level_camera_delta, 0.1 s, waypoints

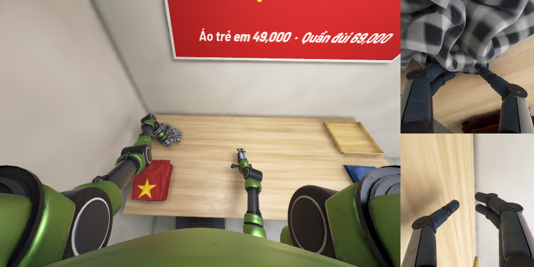R 270 847 386, -4 30 95, -2 -96 30, 26, tips 0 -22 146, 12 21 147, -12 21 147. L -272 902 489, 0 100 0, 82 0 -58, 40, tips 0 29 145, 12 -28 147, -12 -28 146. Base. Head 0 57. Camera 1719, 0 84 54, 100 0 0

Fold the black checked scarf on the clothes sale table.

R500500500499500500501t500500500i500502500m500500500 L500502500500500500460t500475492i500521495m500521494 B500500500 E499500
